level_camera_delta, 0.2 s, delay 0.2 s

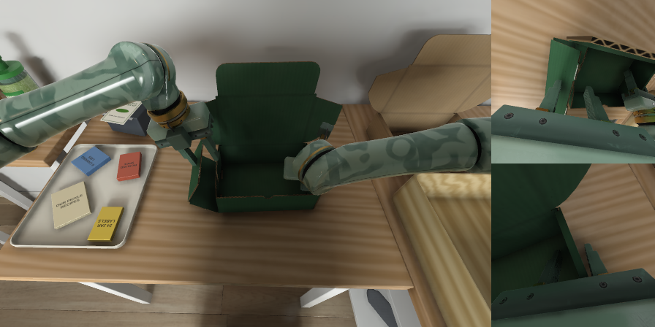R 153 462 339, 13 82 56, 99 -6 -15, 42. L -92 372 314, 29 96 1, 96 -29 4, 42. Base. Head 0 52. Camera 491, 0 78 62, 100 0 0

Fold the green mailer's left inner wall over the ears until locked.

R501512502504501500500 L507513502502500446485 B500500500 E499500
